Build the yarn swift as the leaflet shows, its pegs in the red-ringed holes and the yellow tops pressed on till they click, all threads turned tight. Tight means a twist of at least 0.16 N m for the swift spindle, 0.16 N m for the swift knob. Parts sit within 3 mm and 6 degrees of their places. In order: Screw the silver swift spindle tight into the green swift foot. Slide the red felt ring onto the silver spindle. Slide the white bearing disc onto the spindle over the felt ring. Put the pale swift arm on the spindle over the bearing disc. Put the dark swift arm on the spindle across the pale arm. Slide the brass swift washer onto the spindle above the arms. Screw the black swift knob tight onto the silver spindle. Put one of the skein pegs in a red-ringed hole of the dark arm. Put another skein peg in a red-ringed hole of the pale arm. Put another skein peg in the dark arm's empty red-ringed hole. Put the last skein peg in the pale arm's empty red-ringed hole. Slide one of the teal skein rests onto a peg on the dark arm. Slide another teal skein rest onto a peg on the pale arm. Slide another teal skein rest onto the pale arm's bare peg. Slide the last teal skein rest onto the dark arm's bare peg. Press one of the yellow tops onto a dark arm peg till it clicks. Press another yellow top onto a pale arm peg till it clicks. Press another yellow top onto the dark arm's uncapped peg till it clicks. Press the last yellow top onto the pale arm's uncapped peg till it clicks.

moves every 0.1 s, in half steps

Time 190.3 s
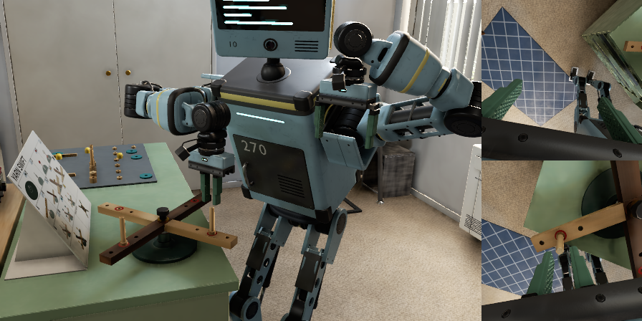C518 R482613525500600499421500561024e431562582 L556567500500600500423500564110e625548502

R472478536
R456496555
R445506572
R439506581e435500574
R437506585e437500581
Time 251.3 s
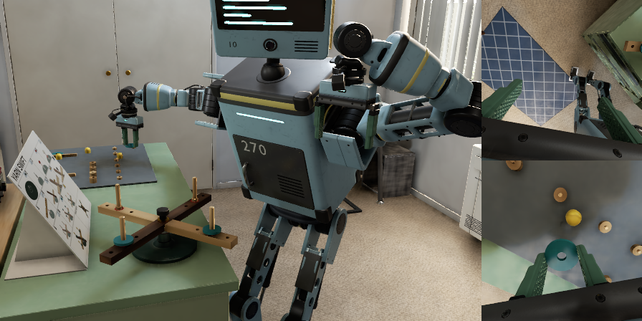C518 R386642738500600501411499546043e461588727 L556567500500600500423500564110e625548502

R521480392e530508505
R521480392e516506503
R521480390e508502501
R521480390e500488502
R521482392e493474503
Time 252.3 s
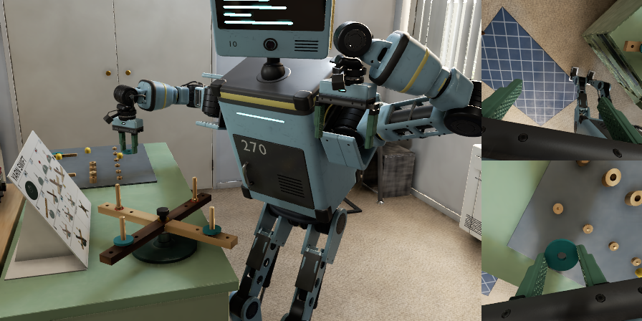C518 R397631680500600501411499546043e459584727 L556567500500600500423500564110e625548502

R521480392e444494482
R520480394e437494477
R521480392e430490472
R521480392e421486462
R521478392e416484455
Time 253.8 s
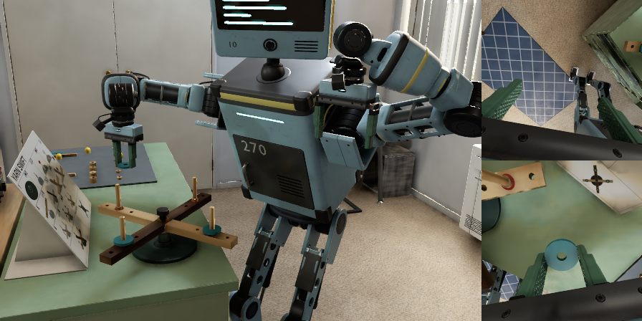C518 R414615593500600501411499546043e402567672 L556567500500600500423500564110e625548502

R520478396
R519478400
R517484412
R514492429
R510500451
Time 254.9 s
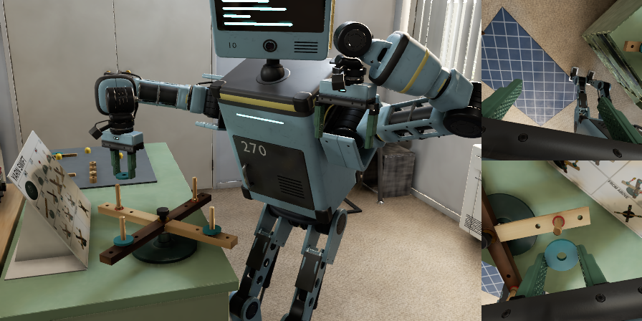C518 R419613568500600500411500546043e399562642 L556567500500600500423500564110e624548502

R493500491
R489500482
R485502471
R483504469
R488508476
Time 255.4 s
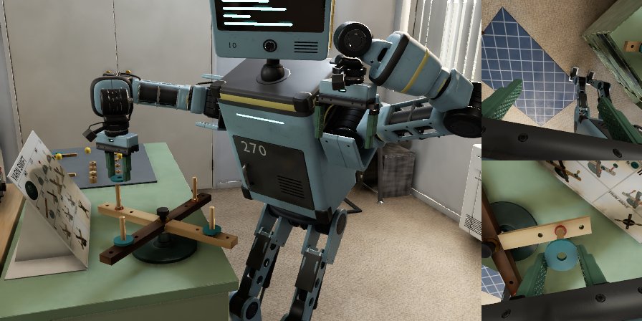C518 R416614563500600500411500546043e400563638 L556567500500600500423500564110e624548502

R494512487e501500492
R497512495e500500498
R498508500e500500502
R501510504e499502504
R502504502
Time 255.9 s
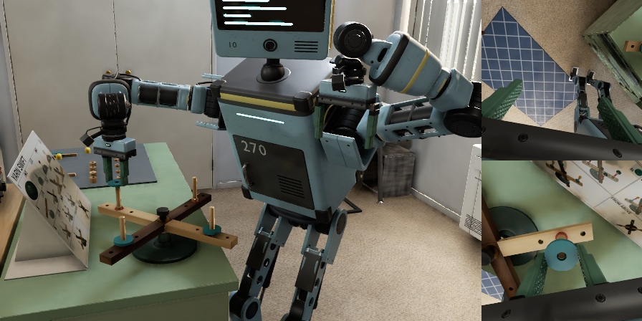C518 R415616561500600500411500546043e400563637 L556567500500600500423500564110e625548502

R502508500
R500510500
R500510500
R500512500
R500514500
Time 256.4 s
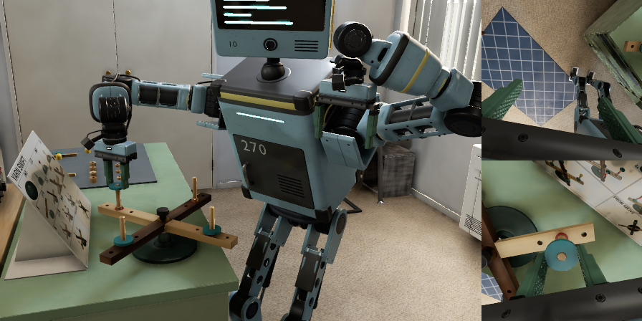C518 R415619561500600500411500546043e400564637 L556567500500600500423500564110e625548502

R500512500
hold
R500502500
hold
hold
R500510500
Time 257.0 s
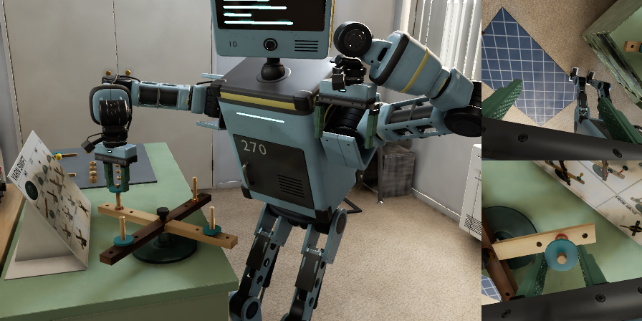C518 R415621561500600500411500546043e400565637 L556567500500600500423500564110e625548502

R500522500
R500536500
R498540500
R500540500
R500532500
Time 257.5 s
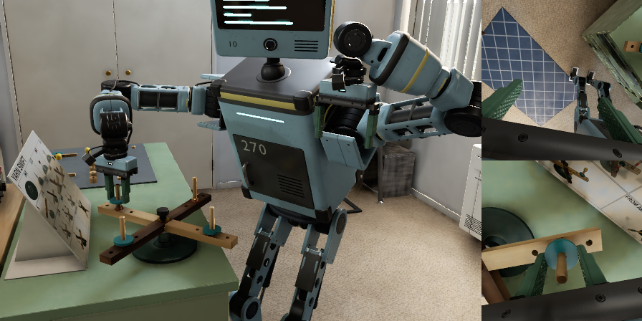C518 R415630561500600500411500546043e399569636 L556567500500600500423500564110e625548502

R500522500
R500512500498500500517
R500506500
R500504500
hold
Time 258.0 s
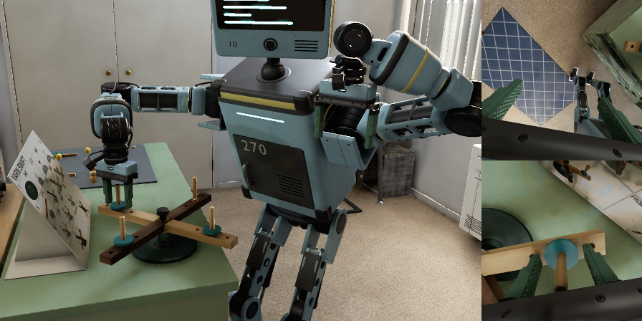C518 R415633561500600500411500546060e399570636 L556567500500600500423500564110e625548502

hold
hold
R500484500
R500466500
R500442500
R500424500e504460501
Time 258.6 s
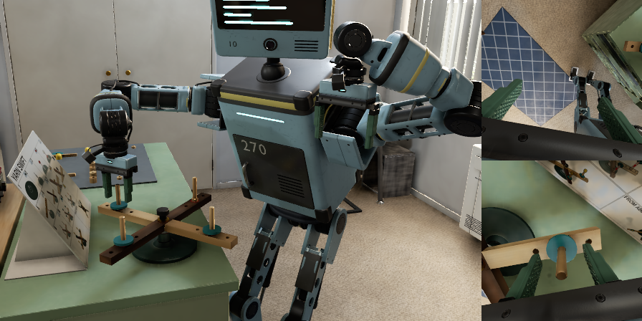C518 R415626561500600499411500546060e399568637 L556567500500600500423500564110e625548502

R500418500e504460501
R502428500e504468499
R502450502
R500466500
hold
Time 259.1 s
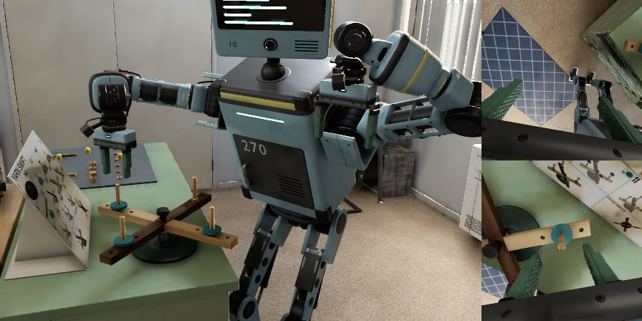C518 R415610562500600499411500546060e400560637 L556567500500600500423500564110e625548502

R500496500
hold
hold
B499499501
B495496504
B490491509
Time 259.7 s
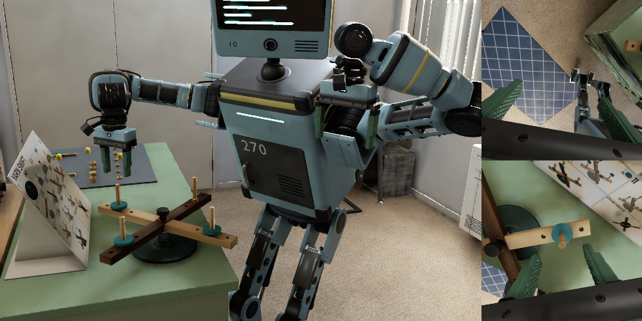C518 R415609562500600500411500545060e400560637 L557567501500600501423499563110e625548503

B485485514
R499500504500500500500 B479480518
B475476522
B471472525
B468468529
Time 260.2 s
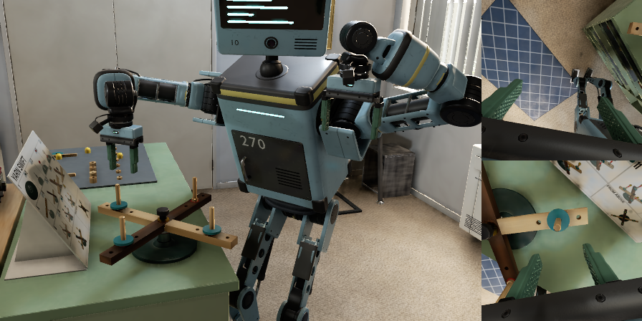C518 R418609570500600500408500538060e398560643 L564567521500600500418499557110e631548525

B465466531
B463464533
B462462534
B461461536
B461462536
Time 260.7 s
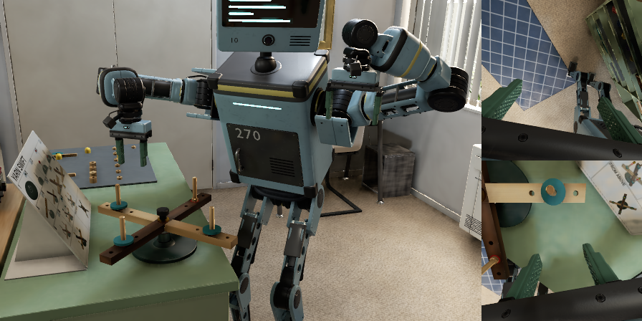C518 R421609582500600500404500527060e392560653 L572567550500600500412499547110e639548565

B462462535
B463463533
B465465531
B467468529
B471472527
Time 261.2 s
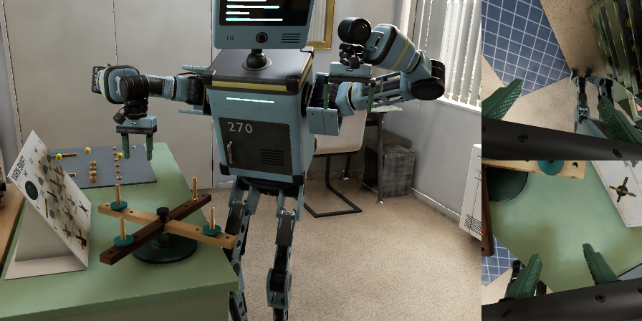C518 R423609595500600500401500515060e385560662 L576567582500600500407500536110e641548605

B475476523
R501500496 B479480519
B484484514
R500500498 B489489510
B494494506
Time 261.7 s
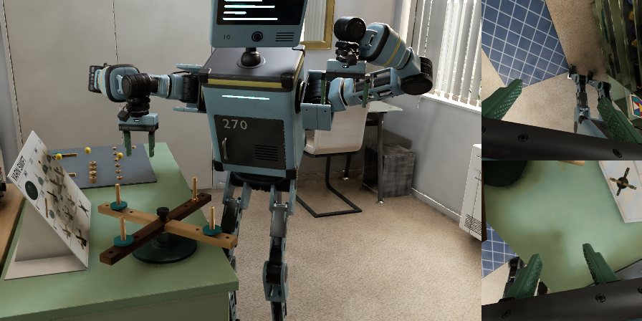C518 R423609603500600500400500509060e381560666 L577567600500600500405500530110e640548626

hold
hold
hold
hold
hold
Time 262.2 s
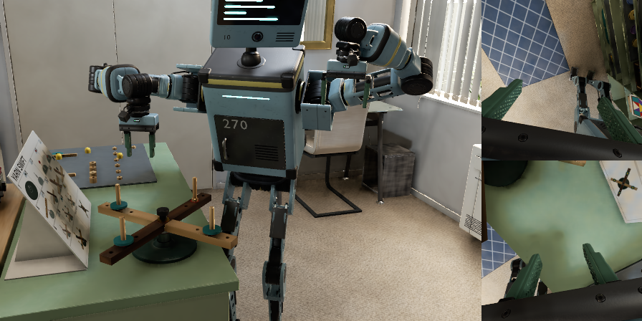C518 R424609602500600500400500508060e381560666 L577567599500600500405500530110e640548627

hold
hold
hold
R490502510
R479506527
R461510548
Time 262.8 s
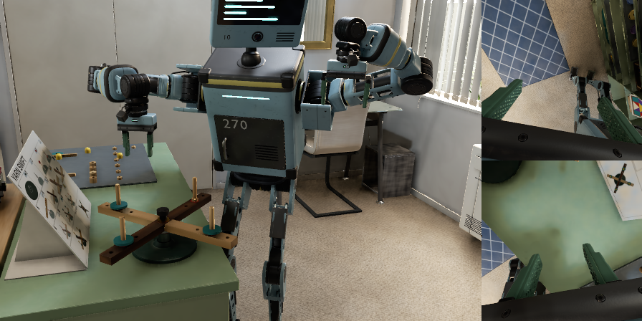C518 R421610606500600500400500508060e379560669 L577567599500600500405500530110e640548627

R446514566
R436518578
R433520582
R433518584
R433518584
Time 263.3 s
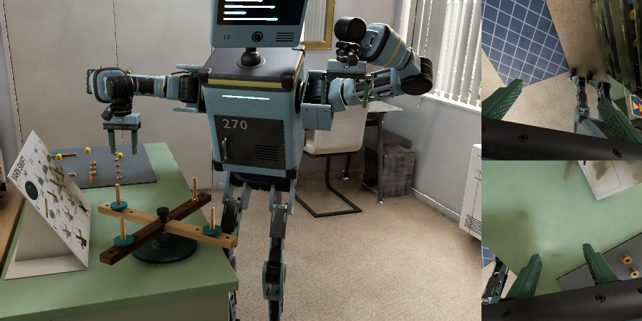C518 R403615627500600499400500508060e371566694 L577567599500600500405499530110e640548627

R433518584
R433518584
R433518582
R433518582
R431518582
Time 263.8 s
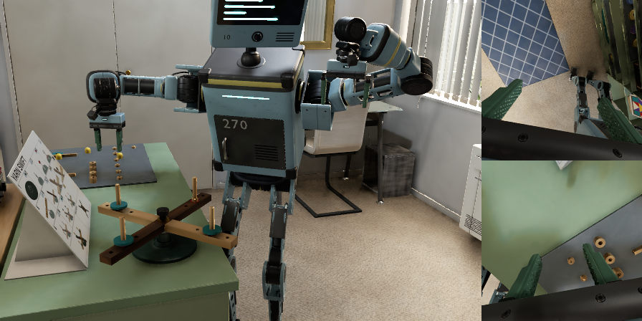C518 R385620650500600499400500508060e371573722 L577567599500600500405499530110e640548627

R431520583
R433520584e528524588
R433518584e531526580
R433518582e534524573
R433518582e536516563
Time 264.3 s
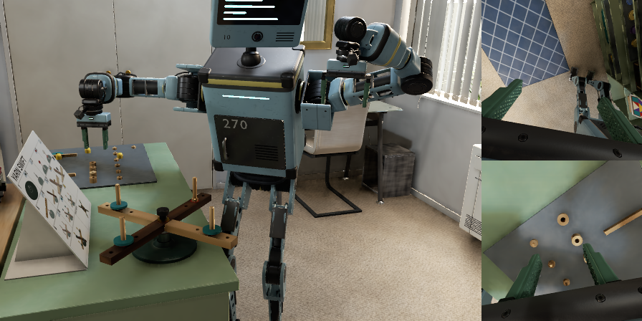C518 R368625672501600499400501508060e379579746 L577567600500600500405500530110e640548627

R433520584e537516559
R433518584502500502500e536512553
R433518584e533508544
R431518583e528508535
R431518582e525506531
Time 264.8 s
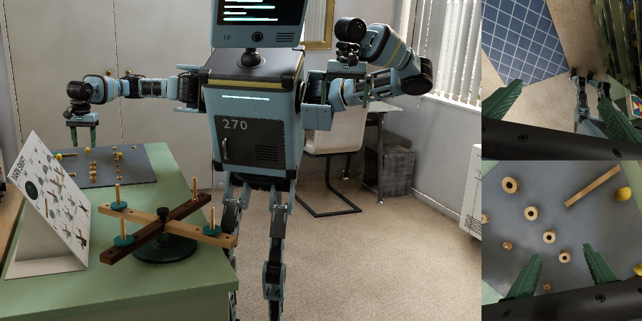C518 R349630695500600500400500508060e388582759 L577567599500600500405500530110e640548627

R433518582e520502524
R433518582e515502517
R435520584e512504512
R433518584e507502507
R433516582
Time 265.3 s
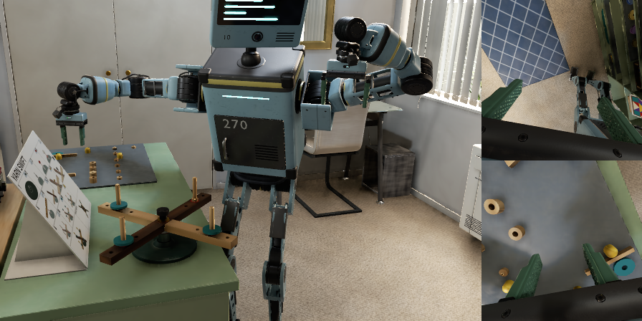C518 R333634715500600499400500508060e393583764 L577567599500600500405500530110e640548627

R433518582502500500500e493500493
R431520582e488504486
R431518582
R433518582
R436518576
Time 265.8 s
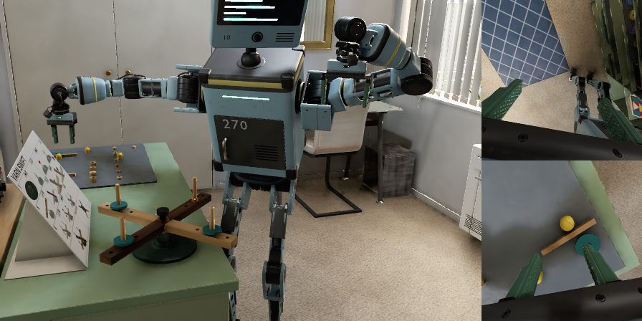C518 R314640740501600500400501508060e389582760 L577567600500600500405500530110e640548627

R444516567
R454516553
R468518535
R481520517
R491520507
